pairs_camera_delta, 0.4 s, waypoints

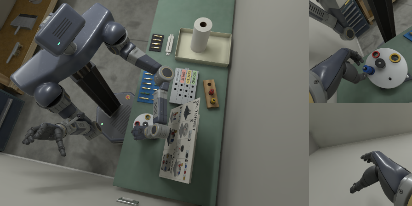R -345 141 668, 42 52 -75, -45 -60 -66, 96, tips 15 -12 123, 21 106 124, 4 106 125, -13 107 122, -28 104 102. L -71 170 1153, 6 33 94, 98 14 -11, 32, tips 16 -23 124, 24 -71 126, 6 -69 125, -10 -40 62, -21 -39 55. Base. Camera 1271, -6 -33 -94

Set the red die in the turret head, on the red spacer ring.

R: position x=+0 y=+0 z=+0 thumb thumb_x=+0 thumb_y=+0 thumb_z=+0 ring ring_x=+0 ring_y=+0 ring_z=+0 | L: position x=+0 y=-5 z=-16 rotation rx=-0.3 ry=-2.2 rz=-6.1 grip=-1 thumb thumb_x=+0 thumb_y=+0 thumb_z=+0 index index_x=+0 index_y=+0 index_z=+0 middle middle_x=+1 middle_y=-1 middle_z=+0 ring ring_x=+0 ring_y=+0 ring_z=+3 little little_x=+0 little_y=+1 little_z=+3 | base forward=+0 left=+0 turn_left=+0.0
